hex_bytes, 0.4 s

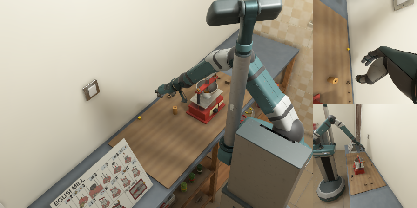R -36 1145 1197, 8 87 49, -99 1 14, 44, tips 15 17 124, 24 76 126, 6 76 125. Base. Camera 1378, -6 71 70, 100 8 0

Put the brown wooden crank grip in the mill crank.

8317D18F18168008258AE800800800800800800800800800800800800
